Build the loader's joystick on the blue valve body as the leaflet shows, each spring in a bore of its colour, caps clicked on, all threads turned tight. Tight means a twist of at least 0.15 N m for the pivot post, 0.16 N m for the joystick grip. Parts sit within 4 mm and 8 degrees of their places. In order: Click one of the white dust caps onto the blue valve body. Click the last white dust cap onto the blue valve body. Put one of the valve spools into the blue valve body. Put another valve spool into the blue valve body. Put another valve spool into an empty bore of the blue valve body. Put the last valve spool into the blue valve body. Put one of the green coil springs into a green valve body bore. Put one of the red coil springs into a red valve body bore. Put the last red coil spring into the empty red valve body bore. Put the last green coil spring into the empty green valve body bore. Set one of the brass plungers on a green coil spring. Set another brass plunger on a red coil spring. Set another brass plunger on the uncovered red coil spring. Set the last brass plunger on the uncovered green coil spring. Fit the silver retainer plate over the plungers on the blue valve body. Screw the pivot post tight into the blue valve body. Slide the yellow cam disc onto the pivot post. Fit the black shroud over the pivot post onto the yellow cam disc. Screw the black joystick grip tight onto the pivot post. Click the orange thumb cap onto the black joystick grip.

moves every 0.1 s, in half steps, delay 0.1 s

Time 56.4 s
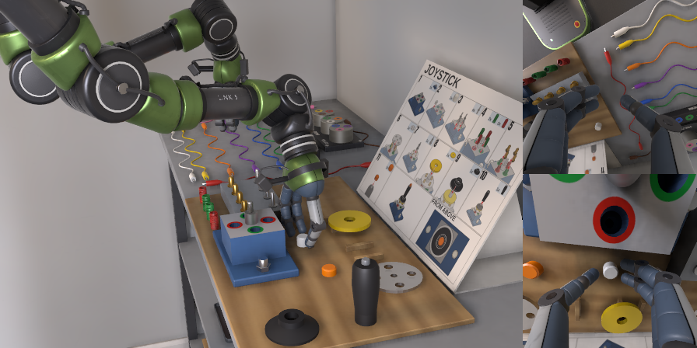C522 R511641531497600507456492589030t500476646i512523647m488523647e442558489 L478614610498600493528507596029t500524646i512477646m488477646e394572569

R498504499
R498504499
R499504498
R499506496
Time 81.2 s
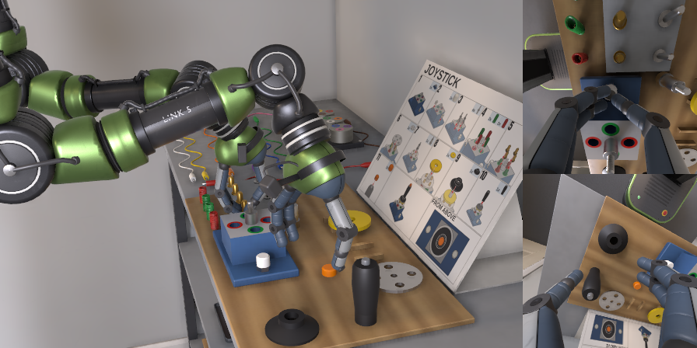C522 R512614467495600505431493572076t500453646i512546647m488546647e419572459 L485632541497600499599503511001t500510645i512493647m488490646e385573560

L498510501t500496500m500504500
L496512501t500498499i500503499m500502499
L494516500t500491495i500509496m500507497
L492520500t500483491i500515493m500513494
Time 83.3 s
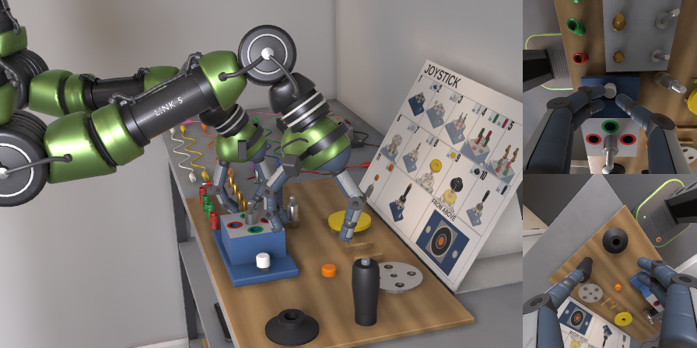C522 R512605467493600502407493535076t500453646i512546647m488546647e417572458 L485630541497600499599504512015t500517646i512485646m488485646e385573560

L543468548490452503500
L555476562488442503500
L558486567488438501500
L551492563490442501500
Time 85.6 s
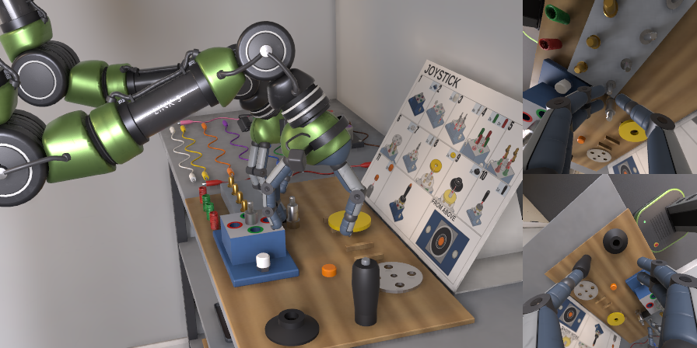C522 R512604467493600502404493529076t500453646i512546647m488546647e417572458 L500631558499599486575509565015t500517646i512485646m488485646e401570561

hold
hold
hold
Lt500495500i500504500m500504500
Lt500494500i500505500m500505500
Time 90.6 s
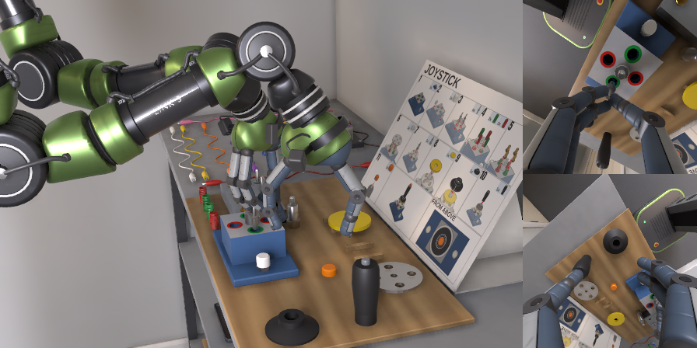C522 R512604467493600502404493529076t500453646i512546647m488546647e417572458 L492618515494599486575514565000t500506645i512490647m488495645e405568549

L496512501
L498512501
L498512501
L498512501
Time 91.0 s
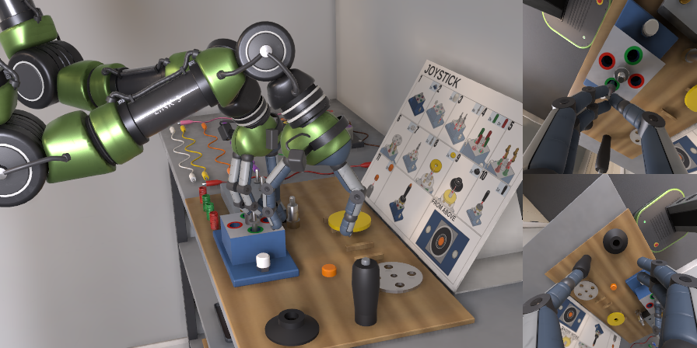C522 R512604467493600502404493529076t500453646i512546647m488546647e417572458 L492620515494599486575514565000t500506645i512490647m488495645e405568549

L498512501t500496498i500508497
L498512501
L498512501
L498510501
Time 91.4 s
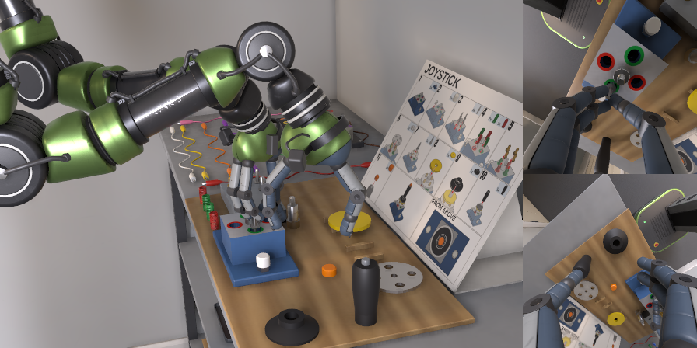C522 R512604467493600502404493529076t500453646i512546647m488546647e417572458 L492622515494599486575514565000t500507645i512490647m488496645e405568549

L498510501
L496512501
L496512501
L496512501
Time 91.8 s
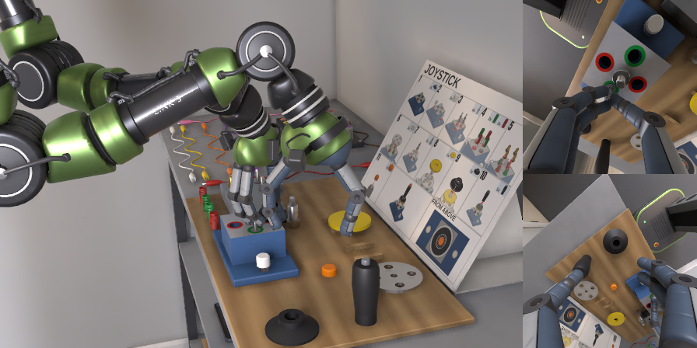C522 R512604467493600502404493529076t500453646i512546647m488546647e417572458 L492624515494599486575514565000t500507645i512490647m488496645e405568549

L498510501
hold
hold
hold
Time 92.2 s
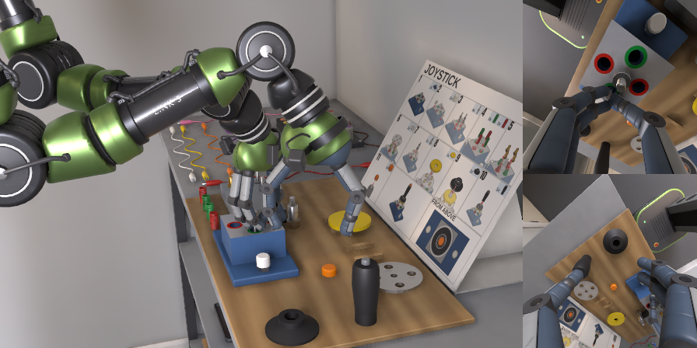C522 R512604467493600502404493529076t500453646i512546647m488546647e417572458 L492626515494599486575514565000t500507645i512490647m488496645e404568549

Lt500497499i500507498
Lt500499500i500502499
Lt500501500i500499500m500499500
Lt500502500i500498500m500497500
Lt500503499i500497499m500496500
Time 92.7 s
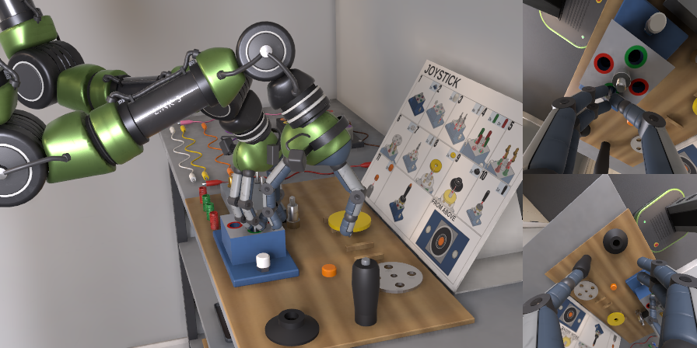C522 R512604467493600502404493529076t500453646i512546647m488546647e417572458 L492626515494599486575514565000t500508646i512489647m488496645e404568549

Lt500504499i500496499m500495500
L499496502t500507500i500495500m500493501
L499490502i500498500m500493501
L498484501m500495501
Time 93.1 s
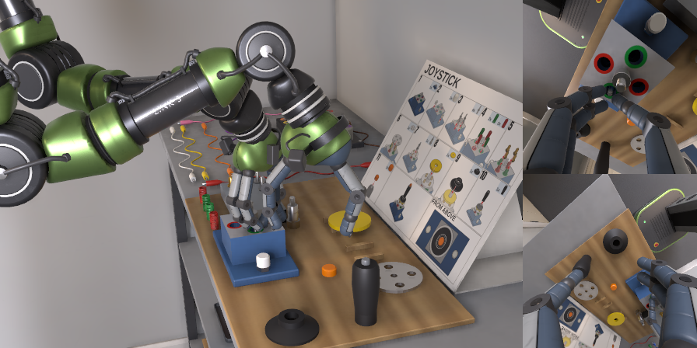C522 R512604467493600502404493529076t500453646i512546647m488546647e417572458 L492626515494599486575514565008t500513645i512485646m488490645e404568549

L498476501m500497501
L497462503500498500500
L499448511500496500500
L500432531500492500500
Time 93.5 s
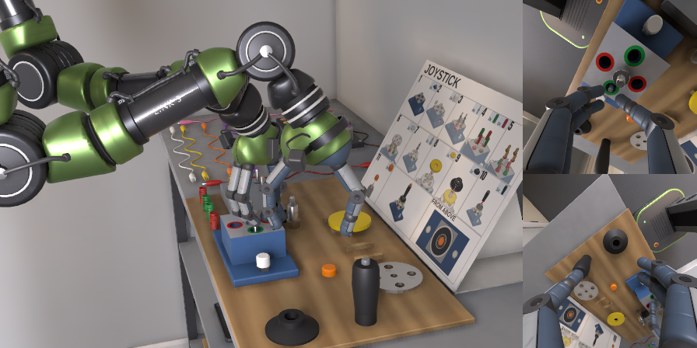C522 R512604467493600502404493529076t500453646i512546647m488546647e417572458 L492623515494599486575514565014t500516646i512484646m488485646e405568549

L503426555499488498500
L506440588501482498500
L507462614501478496500
L509490628501476496500
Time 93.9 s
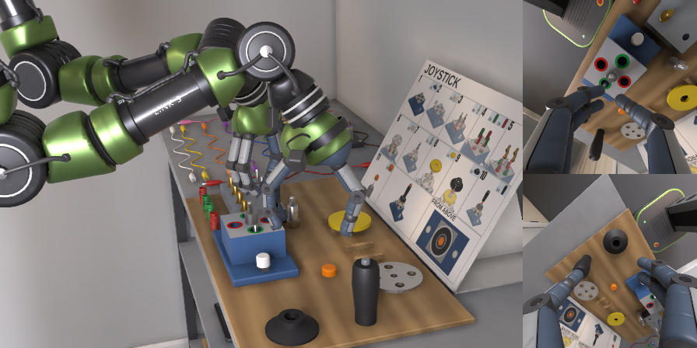C522 R512604467493600502404493529076t500453646i512546647m488546647e417572458 L493612523496599486571513570015t500516646i512484646m488485647e404569551

L508512635501476496500
L510530632501478496500
L509544628501478498500
L509554622501478498500
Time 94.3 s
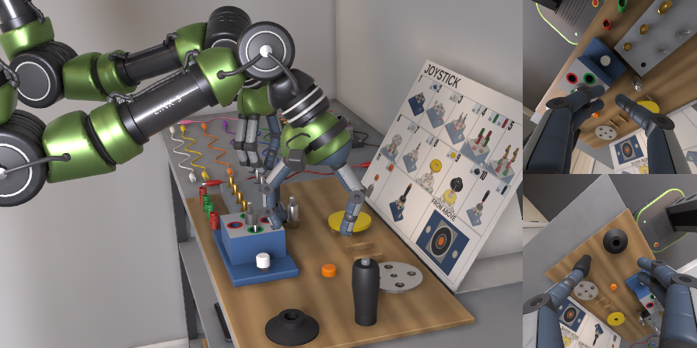C522 R512604467493600502404493529076t500453646i512546647m488546647e417572458 L495612544500599486561512578015t500516646i512484646m488485647e401570557

L509560614501478496500
L505562592503480495500
L502562568503484497500
L501556539501490498500
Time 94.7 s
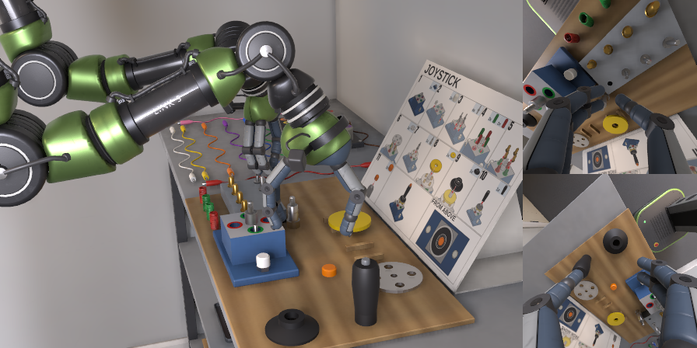C522 R512604467493600502404493529076t500453646i512546647m488546647e417572458 L497622563503599486551511585015t500516646i512484646m488485647e400571561

L499548519
L498536507
L498524501
L498514501
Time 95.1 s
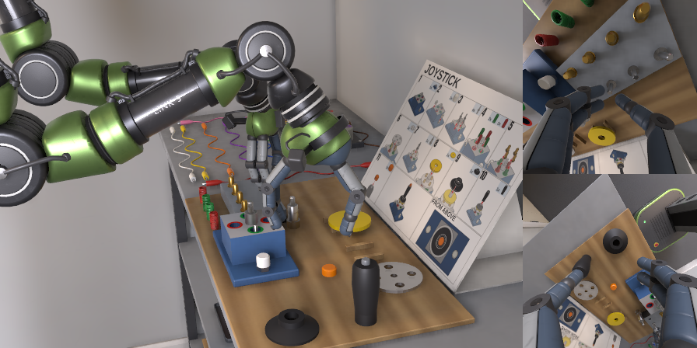C522 R512604467493600502404493529076t500453646i512546647m488546647e417572458 L498630568505599486547510588015t500516646i512484646m488485647e400571562

hold
L498502501
hold
hold
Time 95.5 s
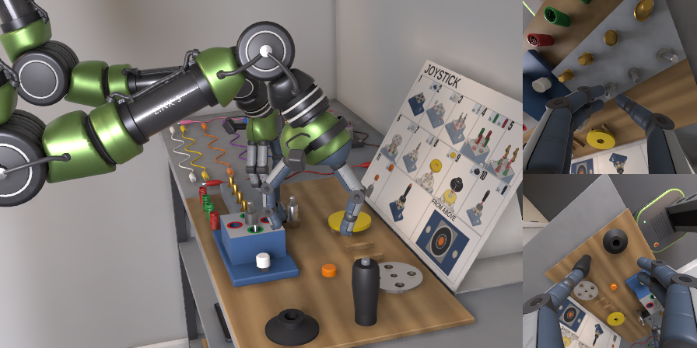C522 R512604467493600502404493529076t500453646i512546647m488546647e417572458 L498632569505599487547510588015t500516646i512484646m488485647e400571562

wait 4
Lt500495500i500505500m500505500
hold
Lt500494500i500505500m500505500
Lt500494500i500505500m500505500
Lt500494500i500505500m500505500
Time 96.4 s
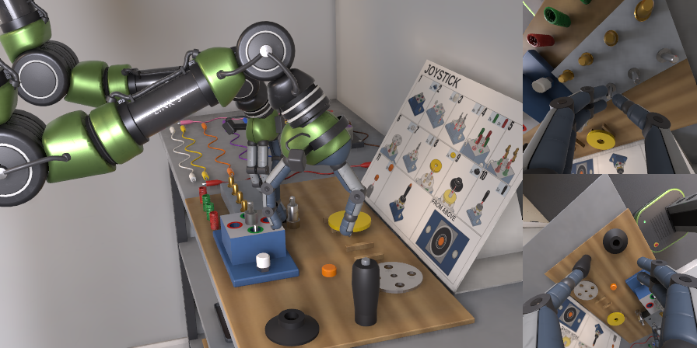C522 R512604467493600502404493529076t500453646i512546647m488546647e417572458 L498633569505599487547510588005t500511646i512489647m488489647e400571562

Lt500499500i500501500m500505500
Lt500497498i500503498m500501499
Lt500494496i500506497m500502498
Lt500494497
